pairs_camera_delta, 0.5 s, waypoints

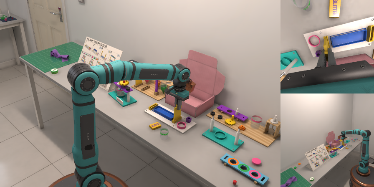R 218 80 1674, 0 86 51, -70 -37 61, 7. Base. Camera 1838, 0 -86 -51

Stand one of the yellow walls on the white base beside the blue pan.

position x=+0 y=+0 z=+0 rotation rx=+0.1 ry=+0.0 rz=+0.1 grip=+13
